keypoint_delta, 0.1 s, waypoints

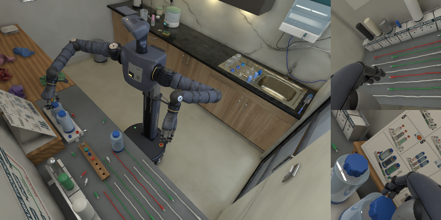R -681 1013 903, 0 100 1, -25 1 -97, 57, tips 15 11 124, 24 82 126, 6 83 126, -10 40 65, -21 39 59. L 90 868 612, 0 100 0, 25 0 97, 96, tips 15 12 123, 21 -106 124, 4 -106 125, -13 -107 122, -28 -104 102. Base. Camera 2079, 8 74 67, 99 -11 0

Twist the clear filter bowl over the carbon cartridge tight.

R498500501479500495526499500t500500500i500500500m500501500r500500501l501500500 L499500499502499500501499500 B500500500
